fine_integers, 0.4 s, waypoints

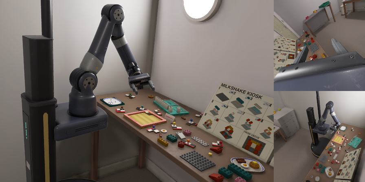R 294 -207 242, -36 -90 -24, -88 42 -22, 78. Base. Camera -535 -1084 609, 63 71 -30, 76 -64 8
29378,-20743,24236,8898,-17199,9853,7826,0,0,0

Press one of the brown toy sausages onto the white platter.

32822,-24512,18521,9171,-21135,6226,6577,13,12,0
